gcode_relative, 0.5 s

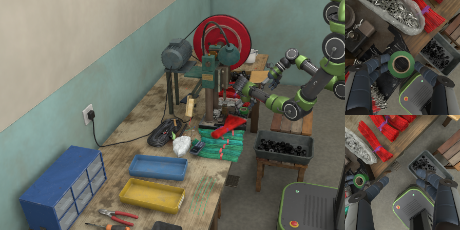R 400 -319 92, 36 -11 -93, -61 -78 -14, 58, tips 0 -38 146, 12 37 147, -12 37 147. L 503 -167 21, 24 -30 -92, -79 -61 -1, 50, tips 0 32 145, 12 -34 146, -12 -35 146. Camera 216 1625 1085, 32 -79 -52, -94 -34 -6

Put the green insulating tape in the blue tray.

T1 G91 G1 X0.0 Y0.0 Z0.0 A0.0 B0.0 C0.0 S33.7
T1 M100 (thumb) 0.0 12.4 -0.1
T1 M100 (index) 0.0 -11.9 -0.1
T1 M100 (middle) 0.0 -11.9 -0.1
T2 G91 G1 X-1.3 Y0.2 Z23.1 A-0.3 B0.2 C2.5 S34.0
T2 M100 (thumb) 0.0 -7.3 -2.5
T2 M100 (index) 0.0 6.2 -1.8
T2 M100 (middle) 0.0 5.0 -0.7
